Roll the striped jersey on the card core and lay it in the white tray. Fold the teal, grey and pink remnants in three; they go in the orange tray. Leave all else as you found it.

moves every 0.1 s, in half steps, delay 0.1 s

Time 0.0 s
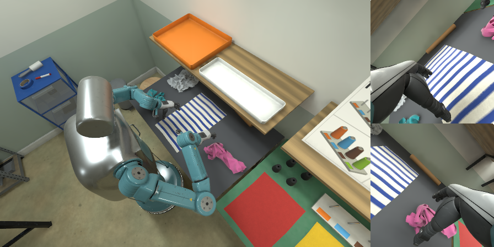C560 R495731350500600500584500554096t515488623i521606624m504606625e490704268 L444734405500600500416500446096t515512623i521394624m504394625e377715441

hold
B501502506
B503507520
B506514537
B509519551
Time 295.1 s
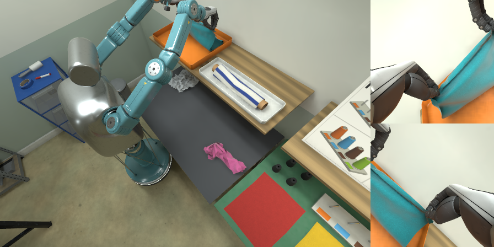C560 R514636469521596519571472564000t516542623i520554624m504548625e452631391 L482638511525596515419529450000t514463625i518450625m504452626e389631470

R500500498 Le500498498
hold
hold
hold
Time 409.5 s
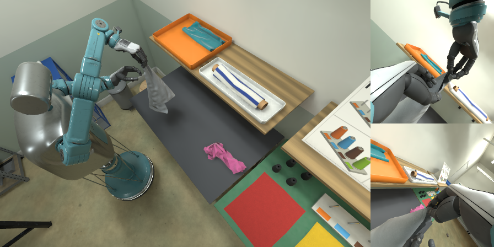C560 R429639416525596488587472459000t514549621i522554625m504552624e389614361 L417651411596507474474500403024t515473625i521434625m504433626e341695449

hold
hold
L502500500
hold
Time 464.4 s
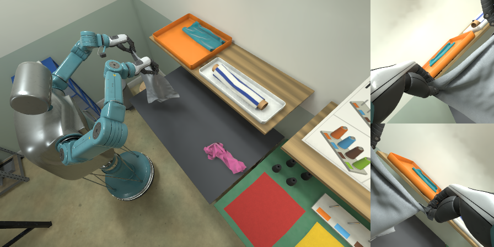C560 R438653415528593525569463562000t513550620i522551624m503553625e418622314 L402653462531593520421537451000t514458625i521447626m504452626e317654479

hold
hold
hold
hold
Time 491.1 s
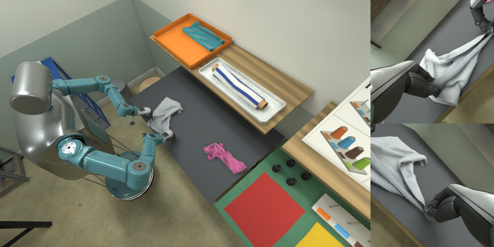C560 R438763371502600502574498567000t513550620i522551624m503554625e427675293 L399759415504600503415505447000t514457624i522446626m504452626e328706456

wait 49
Rt506521488i498483491m501490494
R500502500t504507496i499494496m501498497
Rt503487503i500508501m501508500
Rt503477504i500515501m501513500
Rt503473505i499516502m500513501
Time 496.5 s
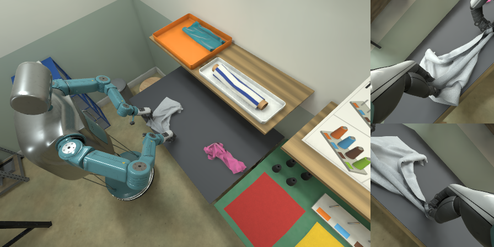C560 R438763371502600501574498567003t514542622i522559624m504560625e427675293 L399759415504600503415505447000t514457624i522446626m504452626e328706456

Rt502480503i499511501m500509501
Rt500493500i500503500m500503500
Rt499500500
Rm500499500
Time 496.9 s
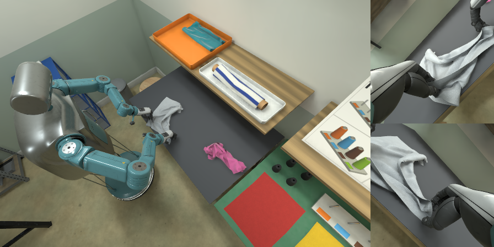C560 R438763371502600501574498567027t515525625i521568625m504568625e427675293 L399759415504600503415505447000t514457624i522446626m504452626e328706456

Rt500502500
R500502500t500501500
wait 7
R500496500
R502490498
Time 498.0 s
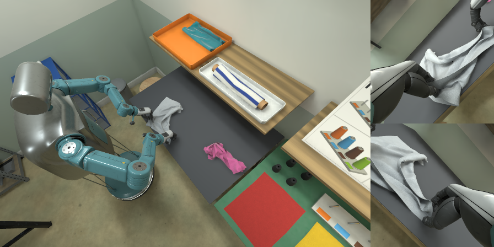C560 R438764371502600501574498567027t515526624i521568625m504568625e427675293 L399759415504600503415505447000t514457624i522446626m504452626e328706456

R503484496
R503480496
R503476496
R503476496
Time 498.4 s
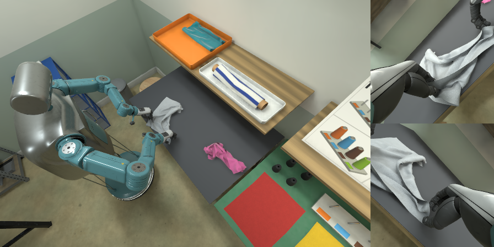C560 R438760370502600502574498567026t515526624i521568625m504568625e426673291 L399759415504600503415505447000t514457624i522446626m504452626e328706456

R503482496
R502486498
hold
hold
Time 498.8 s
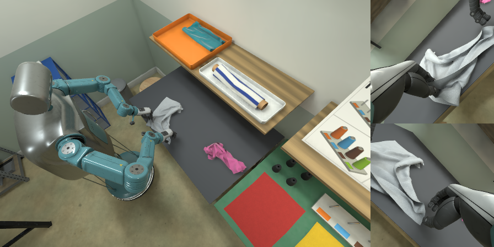C560 R439756370502600502574498567026t515526624i521568625m504568625e426672289 L399759415504600503415505447000t514457624i522446626m504452626e328706456

hold
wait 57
R498502502t500505500i500497500m500495500
R494504503502502500500i500491500
R489506505t500505500i500496500m500495500
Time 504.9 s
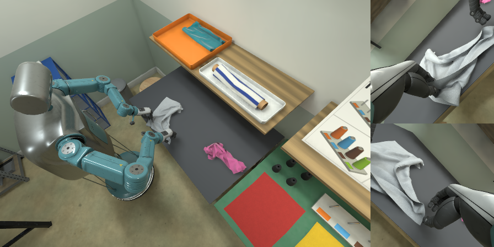C560 R438757370502600502574497567020t515529624i521565625m504564625e426672289 L399759415504600503415505447000t514457624i522446626m504452626e328706456

R487508506500502500500t500504500i500496500m500495500
R487510506500504500500t500503499m500499499
R489512505500504500500t501514496i499491498m501496498
R494514503500504500500t500501500i500499500m500499500
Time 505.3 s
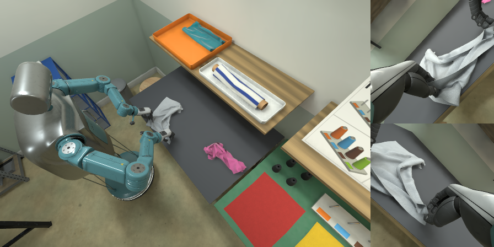C560 R435759371502600502576497565009t516535623i521559625m504560624e426674291 L399759415504600503415505447000t514457624i522446626m504452626e328706456

R498516502t501510497i500494498m500496499
R498516500t499495502i501503501m500500501
R498514500t500503499i500497499m500499499
R500512500t501509497i499493498m500497499
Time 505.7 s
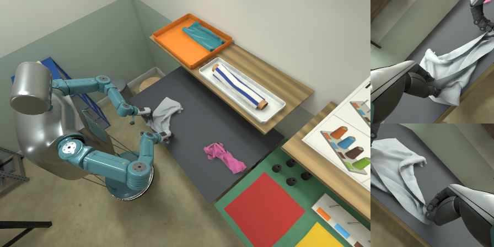C560 R435762371502600502577497564004t515538623i521557624m504558624e426676292 L399759415504600503415505447000t514457624i522446626m504452626e328706456

R500510500t500496501i500502501m500501501
hold
Rt499491503i501505502
Rt500496501i500502500
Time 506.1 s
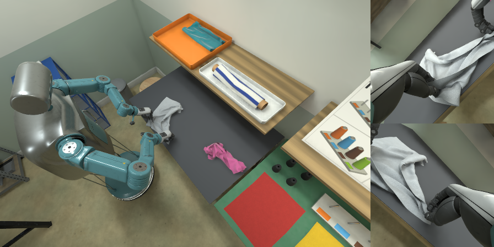C560 R435763371502600502577497564009t515535624i521559625m504559625e426677293 L399759415504600503415505447000t514457624i522446626m504452626e328706456

Rt500499500
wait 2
R502500500t500498500i500502500m500503500
R502502502t500493500i500507500m500507500
R504504503m500507500
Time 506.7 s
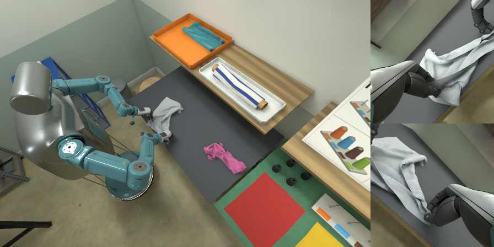C560 R435763371502600502577497564012t515533624i521560625m504560625e426677293 L399759415504600503415505447000t514457624i522446626m504452626e328706456

R504504503
R503504504e505494511
R503504504e505494511
R503502504e501500506
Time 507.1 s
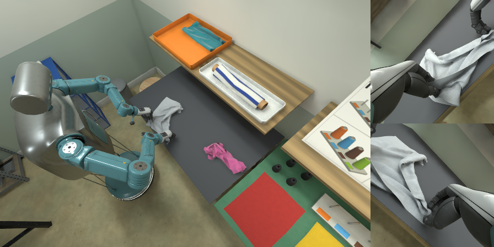C560 R436764372502600502577497564024t515528624i521566625m504566625e427677295 L399759415504600503415505447000t514457624i522446626m504452626e328706456

hold
R502502500
L500500500
R500500500
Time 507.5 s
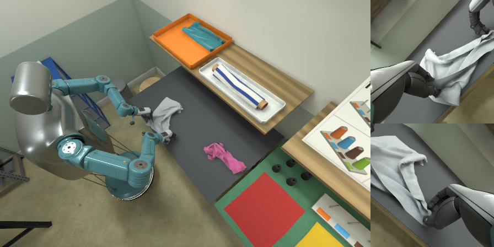C560 R436765372502600502577497564024t515527624i521566625m504566625e427677295 L399759415504600503415505447000t514457624i522446626m504452626e328706456

hold
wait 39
R500496500
R500492500500500498500
R500488500
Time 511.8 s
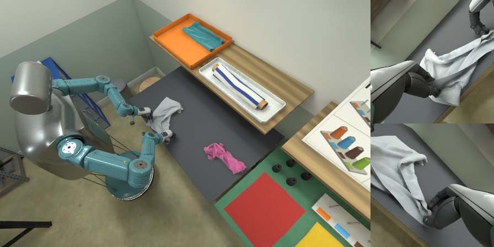C560 R436764372502600502577497564024t515527624i521566625m504566625e427677295 L399759415504600503415505447000t514457624i522446626m504452626e328705456

R498486500500500498500
R498486500
R498484500502500498500
R498484500503502496500
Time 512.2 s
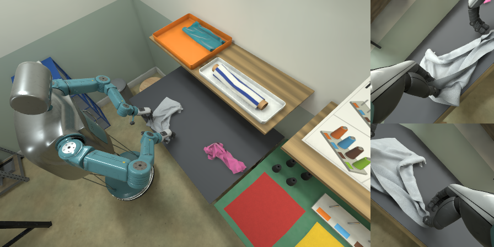C560 R436761372503600502577496564024t515527624i521566625m504566625e427676293 L399759415504600503415505447000t514457624i522446626m504452626e328705456

R498486500t500503500i500499500m500497500
R498488500502500498500t500505500i500497500m500495500
R498490498503500496500m500495500
R493490495503500494500t500504500i500497500m500495500
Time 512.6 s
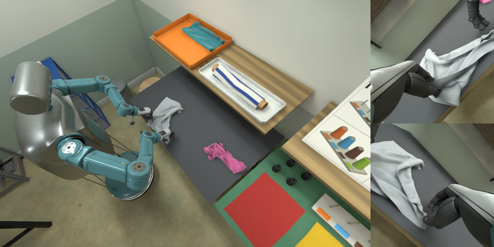C560 R436758372505600504577493564018t515531624i521565625m504563625e426675292 L399759415504600503415505447000t514457624i522446626m504452626e328705456

R489492494503500494500t500503500i500497500
R487494492504500497500i500497500
R485496490504500497500t500504500i500497500m500497500
R485498488503500494500i500496500m500495500
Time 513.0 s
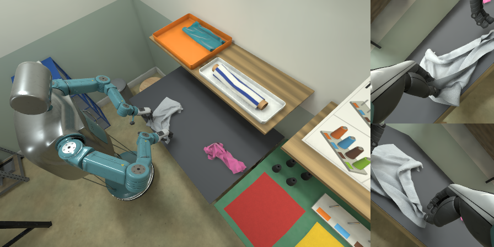C560 R434756371509599507577489563011t515534624i521561625m504559625e425676289 L399759415504600503415505447000t514457624i522446626m504452626e328705456

R487498490503500496500t500504500m500495500
R487504492502500498500t500504500i500496500m500494499
R489508492t500504500i500496500m500495499
R489512492500500498500t500504500i500496500m500497500
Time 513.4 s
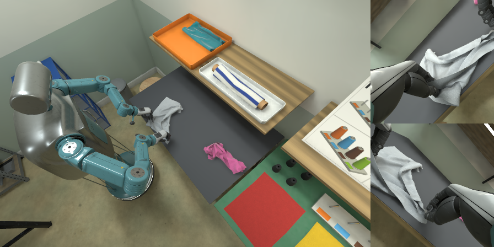C560 R431757369511599509576486563001t516539624i521557625m504553625e424677287 L399759415504600503415505447000t514457624i522446626m504452626e328705456

R491514493t500504500i500496500
R493516495i500496500
R498516498t500504499i500498500m500498500e501504504
R500516500502500500500t501515494i499491496m500495497e503504506
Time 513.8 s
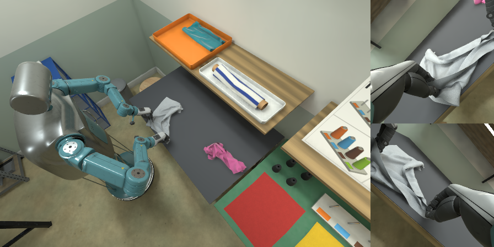C560 R429760368512599509576485563000t516542625i521553626m504551625e424679287 L399759415504600503415505447000t514457624i522446626m504452626e328705456

R502516500t502519492i499488495m500494497e503504508
R502516500t501510496i499494497m500497498e501508506
R502514502t501502499i500499499m501500500
R503510504t500501499
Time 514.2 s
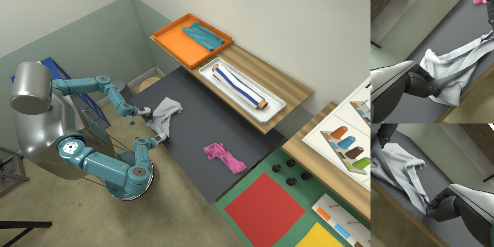C560 R430763368512599510576485563000t515544624i521553625m504549624e424680288 L399759415504600503415505447000t514457624i522446626m504452626e328706456

R507504505
R509502507t501508497i500494498m500497499
R511502508t503521491i499486494m500493496
R511500508t504532483i498478489m500489494
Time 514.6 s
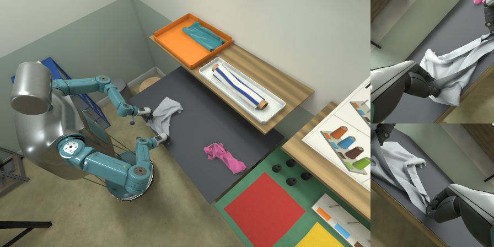C560 R431764369512599510576485563000t515544623i522553625m504549625e425681290 L399759415504600503415505447000t514457624i522446626m504452626e328706456

R507500505t504532482m501489494
R504500503t505530483
hold
hold
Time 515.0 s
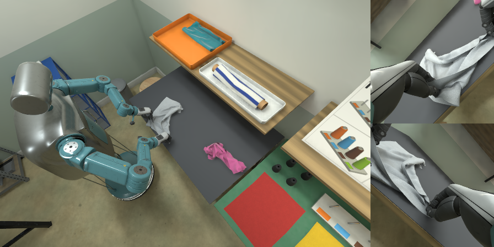C560 R432764370512599510576485563000t514549622i521553625m503546623e425681290 L399759415504600503415505447000t514457624i522446626m504452626e328706456

Rt506528484i498478489
hold
hold
hold
Ri498477488
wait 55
R502500500500500498500t506526485i498478489m502492496
R504500503503500496500t504515492i499486493m502497498
R503498504505498495500t502497499i499498498m500506500
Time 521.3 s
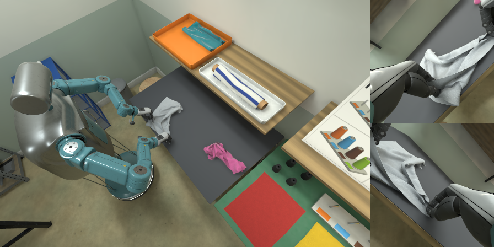C560 R433764370513599510576484563000t515549622i522553625m505547624e425681290 L399759415504600503415505447000t514457624i522446626m504452626e328706456

R503498504505498493500t499487502i500504500m499511501
R505498505505500493500m499511502
R505500505507500493500i499502500
R505500505505500493500i499501500
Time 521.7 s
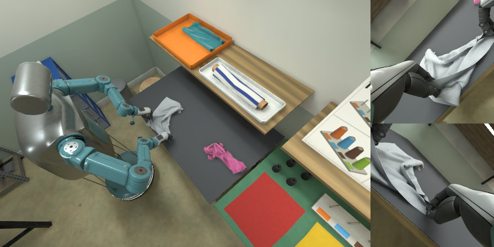C560 R434764371517597514575478563003t515539624i522557625m504556625e424682290 L399759415504600503415505447000t514457624i522446626m504452626e328706456

R504500503503500494500
R500500502502500498500
hold
hold
